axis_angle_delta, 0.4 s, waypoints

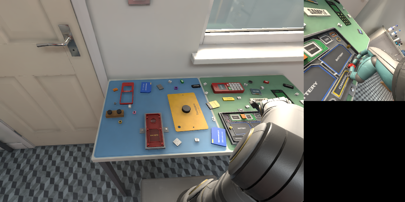R 271 -311 813, 1 0 -100, -1 -100 0, 4, tips 15 26 90, 16 48 92, 6 37 54. Base. Head -3 48. Camera 18 154 1326, 67 -4 -74, -5 -100 0

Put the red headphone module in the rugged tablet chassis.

position: 0.3 0.3 -0.3; rotation: 0.90 0.35 0.25 0.1; gripper: 0.0; thumb: 0.1 0.4 -0.1; index: 0.0 -0.3 -0.1; middle: 0.0 0.0 0.0
head: -0.2 0.0
